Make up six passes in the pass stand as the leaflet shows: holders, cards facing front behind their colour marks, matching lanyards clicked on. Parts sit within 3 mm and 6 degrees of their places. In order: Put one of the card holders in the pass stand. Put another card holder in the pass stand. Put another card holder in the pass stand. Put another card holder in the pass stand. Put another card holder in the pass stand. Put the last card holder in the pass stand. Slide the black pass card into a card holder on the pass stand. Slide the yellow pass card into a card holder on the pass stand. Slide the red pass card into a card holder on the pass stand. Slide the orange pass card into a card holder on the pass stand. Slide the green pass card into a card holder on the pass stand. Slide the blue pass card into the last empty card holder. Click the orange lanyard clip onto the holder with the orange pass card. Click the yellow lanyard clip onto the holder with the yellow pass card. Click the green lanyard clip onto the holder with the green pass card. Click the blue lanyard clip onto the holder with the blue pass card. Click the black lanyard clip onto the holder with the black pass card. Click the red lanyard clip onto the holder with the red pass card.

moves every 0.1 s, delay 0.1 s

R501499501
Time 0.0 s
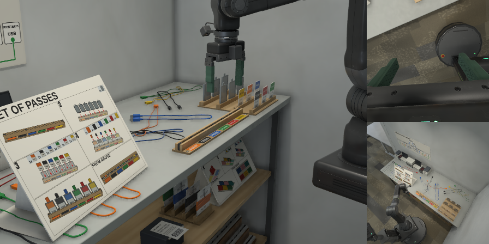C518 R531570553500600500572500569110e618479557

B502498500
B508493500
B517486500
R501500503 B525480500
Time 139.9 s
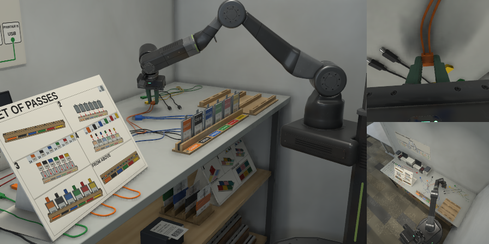C518 R468619700502592538404491527020e547524657

R489476481507514511500
R491476480507513511500
R494475479506513512500
R497474478505513513500
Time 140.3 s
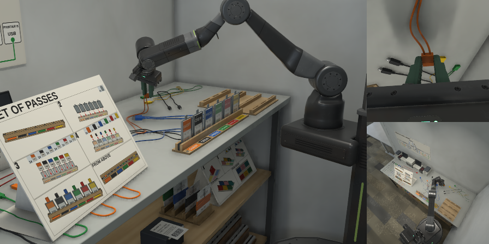C518 R463608691495588547415472544020e549520650

R501475476505513513500
R504475475505513513500
R507475474505513513500
R510476473505513513500
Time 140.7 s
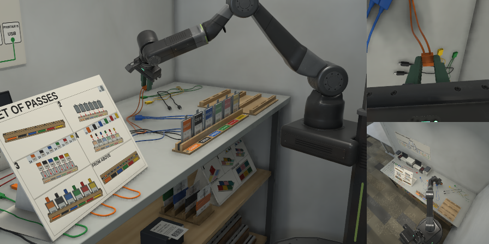C518 R464597680488583555432453556020e555513643

R513477473504512513500
R515478472504512514500
R517479471503511515500
R518481470503510515500
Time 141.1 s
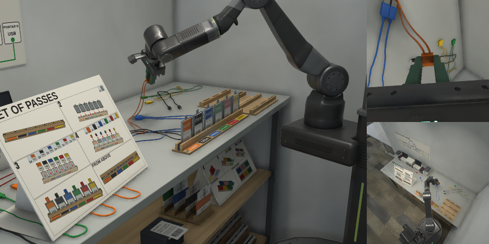C518 R470588667482576563455437563020e564505636

R520482470503510516500
R520484469502510516500
R521485468501508517500
R521487467500507518500
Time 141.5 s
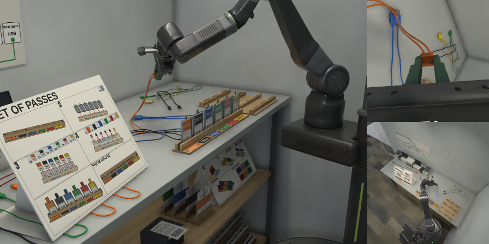C518 R479581653473568568482427566020e574498629

R520488467500506518500
R520490466499506518500
R519493466498505518500
R518494466497504518500
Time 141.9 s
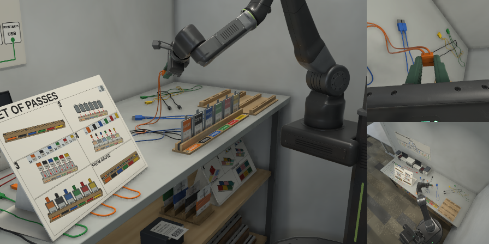C518 R487577638461560570508427567020e583494624

R516496465496503518500
R515497464495502518500
R513499465494501518500
R512501465493501518500
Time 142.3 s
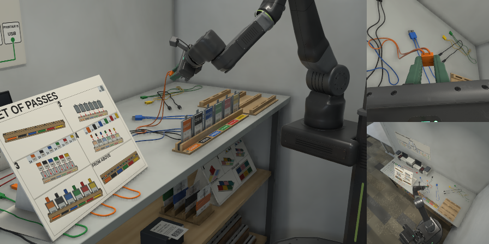C518 R494576622447552567530437572020e589492618

R511503465492501517500
R509505465492500517500
R507507465491500517500
R506510466490500516500
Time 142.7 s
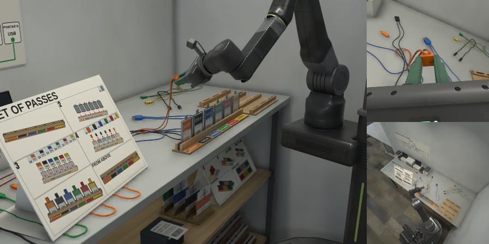C518 R498578606435545562545457578020e592493612

R506512467489499515500
R506515467489499515500
R506519468488499515500
R507523470488499514500
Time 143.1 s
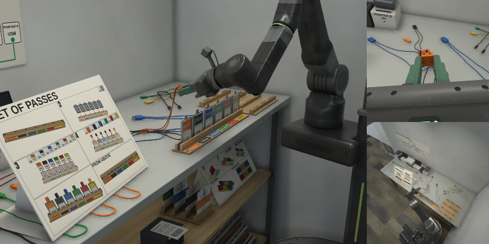C518 R501585591425538554551482584020e591498603

R508523476489499512500
R508520482491499509500
R505512491494499505500
hold
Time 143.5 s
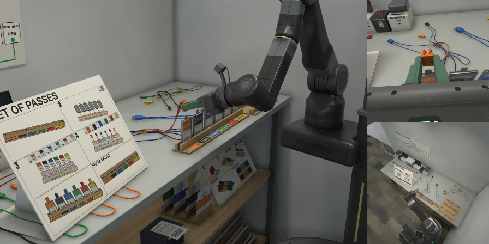C518 R504593583419534548551500586020e590503597

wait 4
R500500502
hold
R500500502
hold
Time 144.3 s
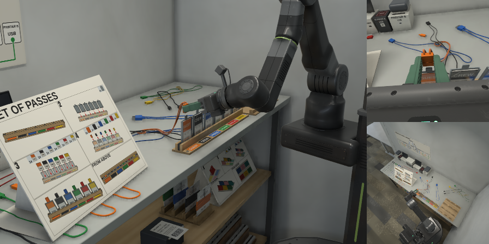C518 R504593583419535548551500586020e589502597

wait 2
R501503501
R501506500
R501507500501500501500
R501507501
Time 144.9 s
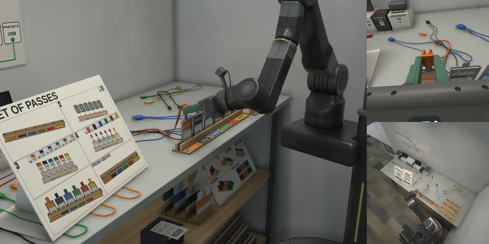C518 R504596583419534548551500586020e588504595

R501507501
R500507501
R500505501
R500503501
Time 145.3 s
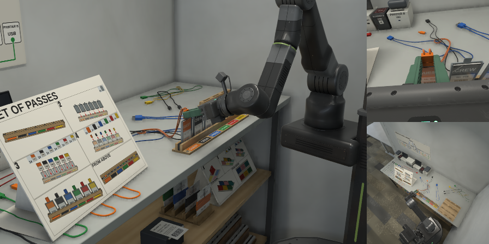C518 R504598583419533548551500586020e587506594

hold
hold
R500499502
R500496502
hold
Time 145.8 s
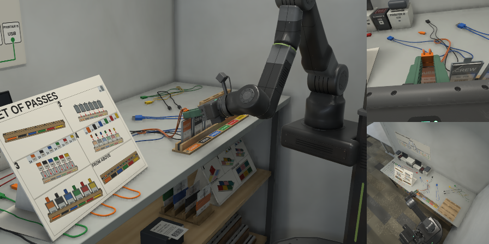C518 R504598583419533548551500586020e587505594

R501497501
hold
hold
hold
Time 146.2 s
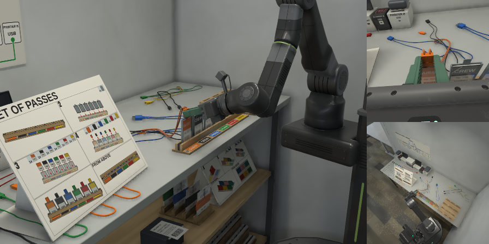C518 R504597583419533548551500586020e588505595

R501502501
R501504501500500502500
hold
hold
R500501501
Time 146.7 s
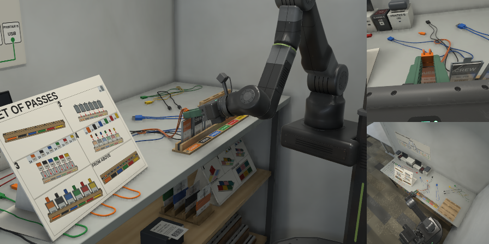C518 R504598583418532548551500586020e587506594

hold
hold
R500501501500500500515
R500501501500500500514
hold
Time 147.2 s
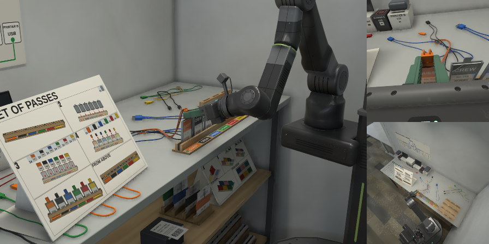C518 R504598583418531549551500586023e587506593

hold
hold
hold
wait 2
R510491499498501499500
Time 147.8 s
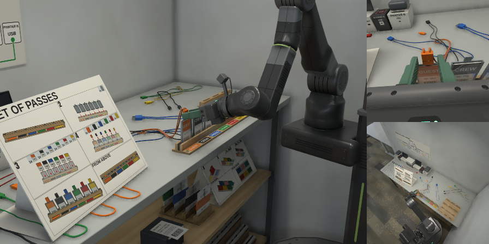C518 R504599583418531548551500586034e587506593

R518483499495503499500
R517478508490506499500
R510479520487508498500
R503483528485510497500
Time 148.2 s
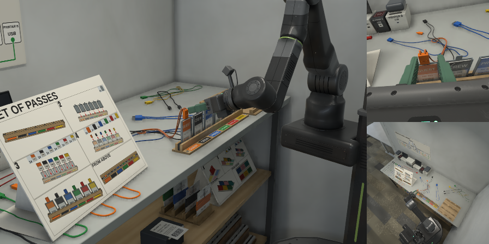C518 R510592584422538550556508582034e595498600

R498488530485511497500
R494493532485511497500
R491496534485511498500
R489499536486511498500
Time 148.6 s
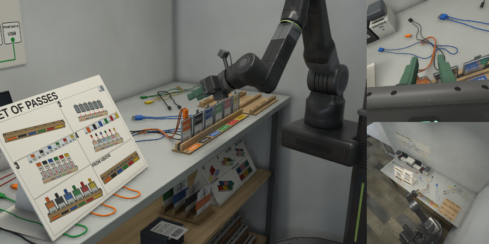C518 R508587598432553551569523568034e596491611

R487502537486511497500
R486505538486511497500
R486506538486511497500
R485507538486511497500
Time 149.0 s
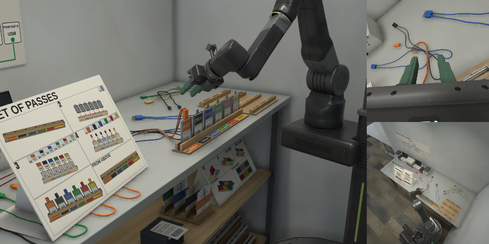C518 R503588612442565549579531552034e595489618

R485507539486511497500
R485508539486512497500
R486508539486512498500
R485509539485511499500
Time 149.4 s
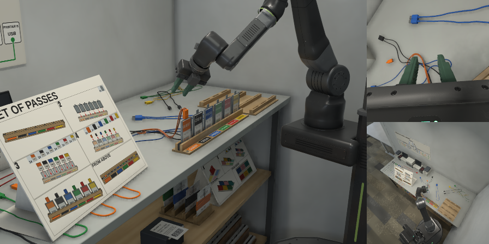C518 R495593631455579542589536527034e589489629

R485508540485511499500
R485509541486511499500
R485509541486511499500
R485509541486511499500
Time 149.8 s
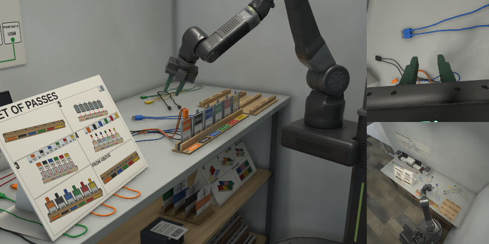C518 R488597648463588530592538503034e582491637

R486509542486511500500
R486510542486512500500
R486510542486512500500
R486510541486511500500
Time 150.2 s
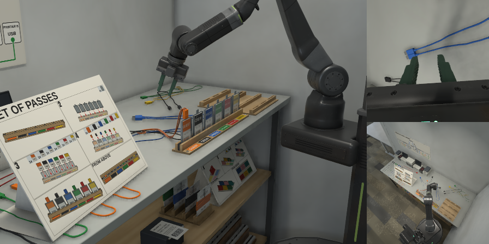C518 R481601667468593516591535478034e574496648

R487510541486511501500
R487511541486511501500
R487511540485511501500
R487510540485510500500
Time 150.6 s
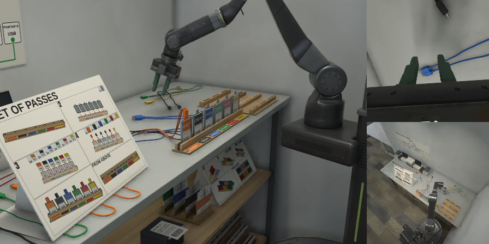C518 R474607685469595500585528456034e566503661

R488510540485510500500
R488510540485510501500
R488510541485510501500
R488510541485510501500
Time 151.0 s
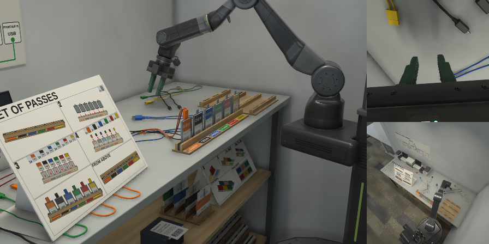C518 R467612702467593483577516438034e558514676

R489510540486510501500
R491508535488509502500
R493506528490507502500
R496503515494504501500
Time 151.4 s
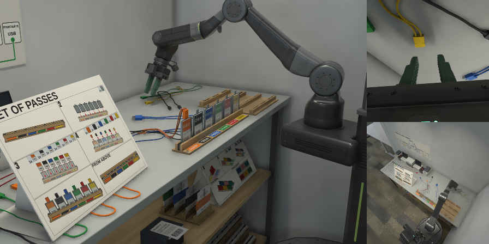C518 R462616719463588469567503426034e554526690

hold
hold
hold
hold
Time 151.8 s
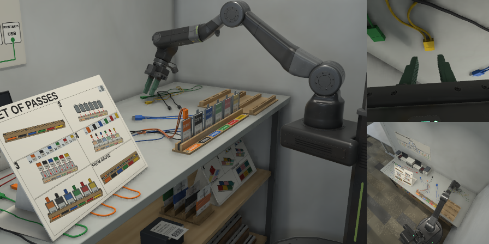C518 R461617721462586467566500425034e554527691

hold
R502499500
R502498499
R502498499
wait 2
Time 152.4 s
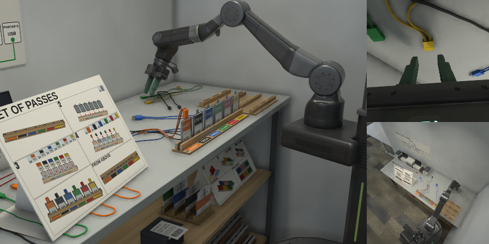C518 R462617721462586467566500425034e554527691

R501508498500498500500
R501517497500496500500
R501520498500496500500
R502516499
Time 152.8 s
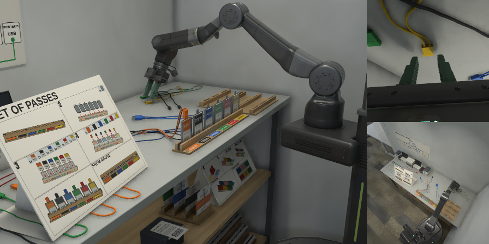C518 R461623720464587466569500428034e552530691

R502509500500500500500
hold
R501499500
hold
R501499499500500500466
hold
